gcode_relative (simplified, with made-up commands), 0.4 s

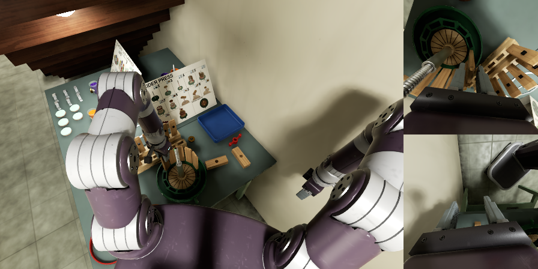R 339 -342 216, 0 0 -100, -78 63 0, 60. L 387 262 194, 1 0 -100, 28 96 0, 28. Base. Camera 13 13 973, 55 11 -82, 19 -98 0

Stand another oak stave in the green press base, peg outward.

T2 G91 G1 X0.2 Y0.2 Z25.9
